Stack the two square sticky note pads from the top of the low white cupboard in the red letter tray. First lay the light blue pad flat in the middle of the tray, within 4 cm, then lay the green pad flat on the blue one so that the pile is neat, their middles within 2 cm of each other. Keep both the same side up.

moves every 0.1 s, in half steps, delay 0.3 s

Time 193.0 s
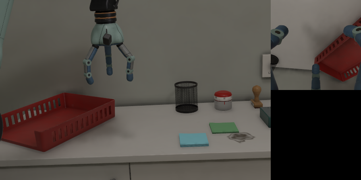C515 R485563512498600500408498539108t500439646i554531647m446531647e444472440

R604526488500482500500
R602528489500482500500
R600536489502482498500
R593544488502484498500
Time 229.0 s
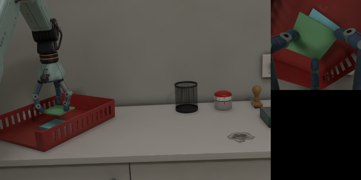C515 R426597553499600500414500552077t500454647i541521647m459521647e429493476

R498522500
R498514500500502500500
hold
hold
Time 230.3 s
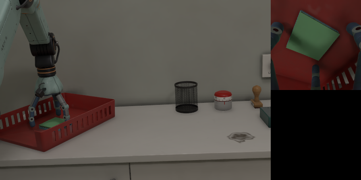C515 R424605553499600500417499556130t500426649i563536649m437536649e429496479

R510460496
R519446495t500501500
R533434492t500501500
R545430488
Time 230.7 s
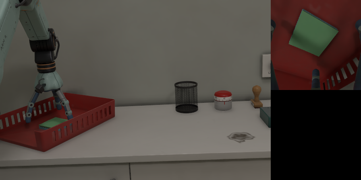C515 R424601553499600500417499556142t500417646i570541647m429541647e429495478

R547436488
R543444489
R535454492
R529462493
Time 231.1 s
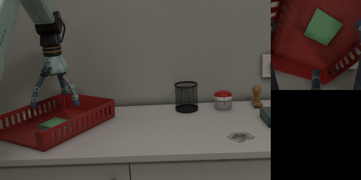C515 R432586551499600501417499556142t500418646i571541647m429541647e431489472

R521470494
R515480495
R508490499
hold
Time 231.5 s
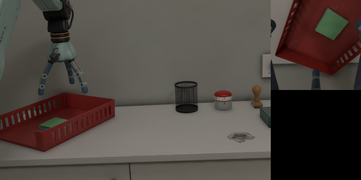C515 R439577550499600501417499556142t500418646i571541647m429541647e434486467

hold
hold
hold
hold
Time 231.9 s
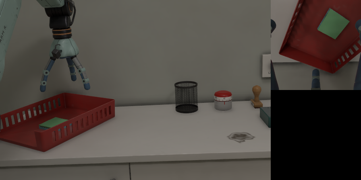C515 R441575549499600500417499556142t500418646i571541647m429541647e435485466

hold
hold
hold
hold
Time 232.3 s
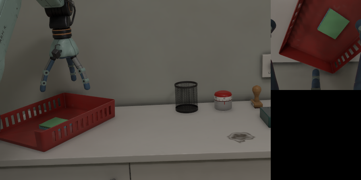C515 R441575549499600500417499556142t500418646i571541647m429541647e435485466

hold
hold
hold
hold
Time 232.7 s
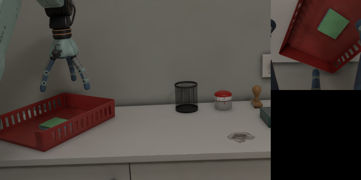C515 R441575549499600500417499556142t500418646i571541647m429541647e435485466

done
